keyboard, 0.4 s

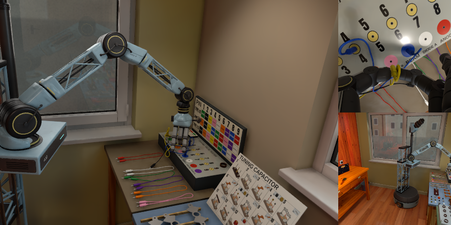R 129 737 1488, 4 99 -13, -24 -11 -96, 7, tips 0 -17 158, 30 97 175, 0 12 160, -30 103 173. Base. Camera 1631, 3 35 94, 100 -8 0

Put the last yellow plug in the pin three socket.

> d2 r40 w10 q5 x7 index 0 -1 1
